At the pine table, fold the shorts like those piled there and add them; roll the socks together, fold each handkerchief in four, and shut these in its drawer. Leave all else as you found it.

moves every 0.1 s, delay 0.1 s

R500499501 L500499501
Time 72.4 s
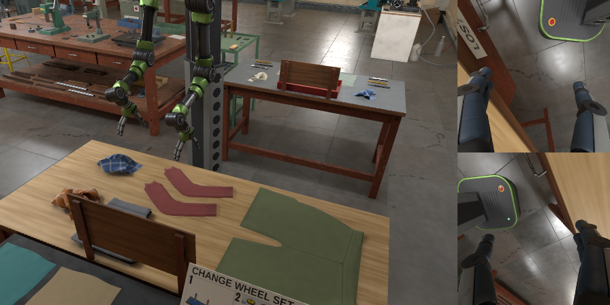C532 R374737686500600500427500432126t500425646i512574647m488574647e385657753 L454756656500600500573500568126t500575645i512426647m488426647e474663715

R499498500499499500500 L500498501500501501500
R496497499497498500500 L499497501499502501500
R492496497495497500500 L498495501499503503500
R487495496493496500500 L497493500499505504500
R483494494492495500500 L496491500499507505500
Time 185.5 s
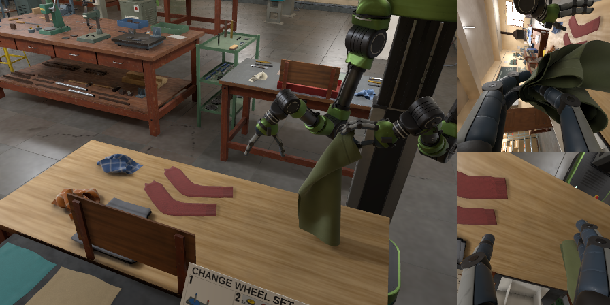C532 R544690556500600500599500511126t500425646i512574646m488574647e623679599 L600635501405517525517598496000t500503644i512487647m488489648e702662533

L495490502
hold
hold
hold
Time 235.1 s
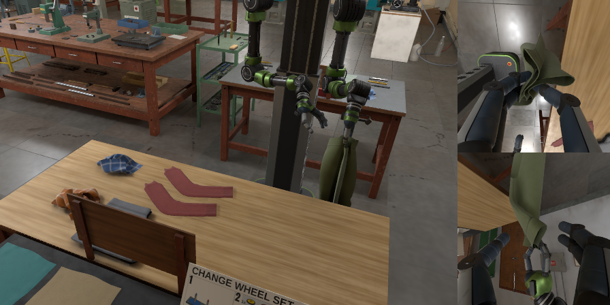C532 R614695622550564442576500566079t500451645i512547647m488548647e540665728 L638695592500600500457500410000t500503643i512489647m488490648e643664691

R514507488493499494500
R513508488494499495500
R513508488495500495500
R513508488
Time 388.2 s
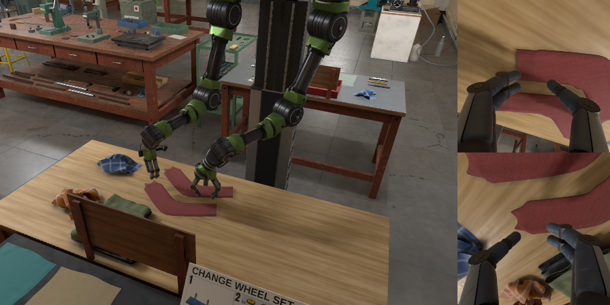C532 R421736580502600498553498415042t500470646i512529647m488529647e482665633 L485736543502600500400502502042t500530645i512471646m488472647e570661593

hold
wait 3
R502499499 L503499500
R503498499
L503500500
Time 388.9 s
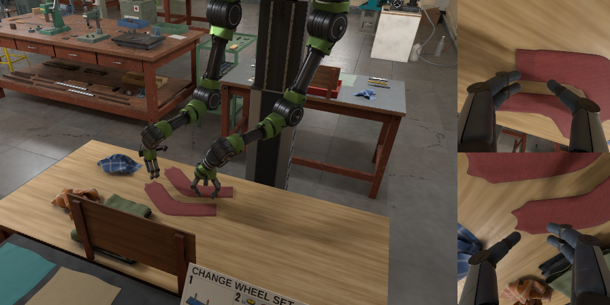C532 R421736579502600498553498415042t500470646i512529647m488529647e482665633 L486736543502600500400502502042t500530645i512471646m488472647e571661593

hold
R501499501
hold
hold
R501504501 L502503500
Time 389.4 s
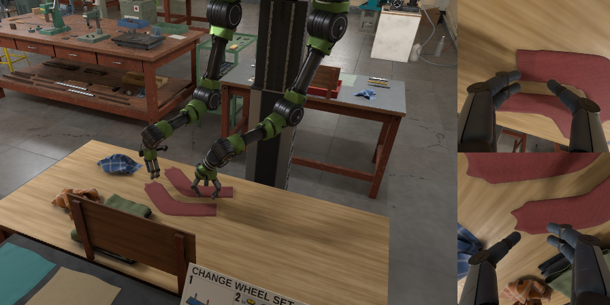C532 R421736579502600498553498415042t500470646i512529647m488529647e482665633 L486736543502600500400502502042t500530645i512471646m488472647e571661593

R502508501 L502508500
R502515501 L503515500
R502519501 L503520501
R501522502 L504522501
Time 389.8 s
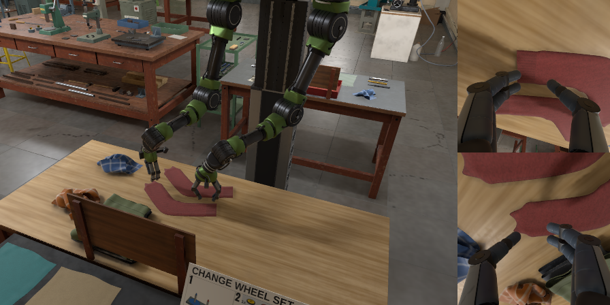C532 R422741580502600498553498415042t500470646i512529647m488529647e481664632 L486740543502600500400502502042t500530645i512471646m488472647e570660592

R501523502 L503523501
R501523501 L503524501
R501523501 L502523501
R501520501 L501520500
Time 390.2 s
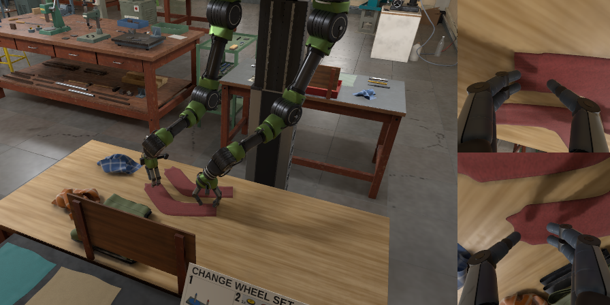C532 R421749580502600498553498415042t500470646i512529647m488529647e480663630 L487749543502600500400502502042t500530645i512471646m488472647e567659590

R501515501 L501515500
R501508500 L502509501
hold
hold
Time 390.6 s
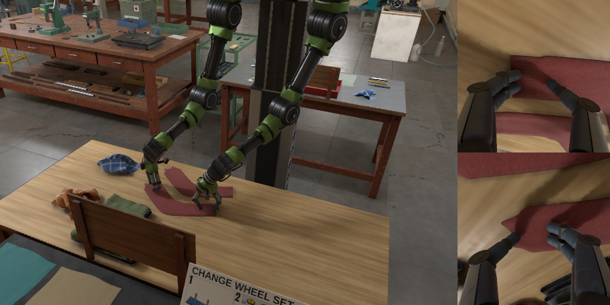C532 R421753580502600498553498415042t500470646i512529646m488529647e478663629 L487753543502600500400502502041t500530645i512471646m488472647e565658589

hold
hold
R502499500t500505500i500496500m500496500 L500500501t500496500i500504500m500504500
R503499499i500495500m500495500 L498500501m500505500
R503499498t500506500 L497500501t500496500i500505500
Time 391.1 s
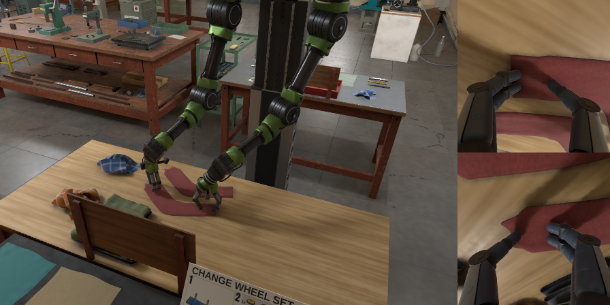C532 R422753580502600498553498415038t500472646i512527646m488527647e479663629 L487753543502600500400502502039t500529645i512473646m488473647e565657589

R503499497t500506500i500495500m500495500 L497500501t500496500i500505500m500505500
R503499497t500506500i500495500m500495500 L498499500t500496500m500505500
R503499497t500506500i500495500m500495500 L498499500t500496500i500504500m500505500
R503499498t500506500i500495500m500495500 L497499500t500496500i500504500m500505500
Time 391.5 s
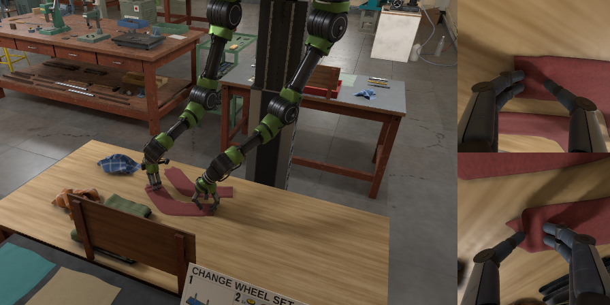C532 R422753579502600498553498415025t500479646i512522646m488522647e478662628 L485753543502600500400502502029t500524645i512478646m488479647e564657588

R503499497t500506500i500495500m500495500 L497499501t500496500i500504500m500505500
R503499497t500506500i500495500m500495500 L497499501t500496500i500504500m500505500
R503499497t500506500i500495500m500495500 L498500501t500496500i500504500m500505500
R503499498499500500500t500506500i500495500m500495500 L498500501t500496500i500504500m500505500
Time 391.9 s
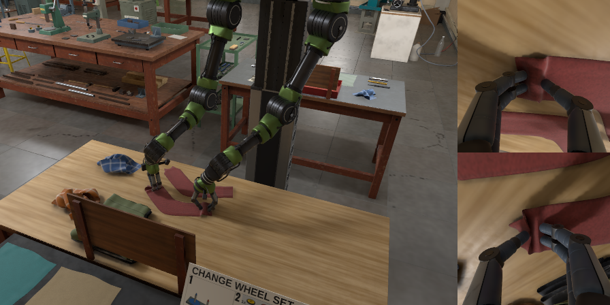C532 R423753577502600498553498415013t500486646i512516647m488516647e478662627 L484753543502600500400502502019t500519645i512482646m488484647e562656587

R503499498t500506500i500495500m500495500 L498499501i500504500m500505500
R503499497t500506500i500495500m500495500 L497499500t500497501i500504500m500505500
R503499497t500506500i500495500m500495500 L497499500t500497501i500504500m500505500
R503499497t500506500i500495500m500495500 L497499500t500496500i500504500m500505500
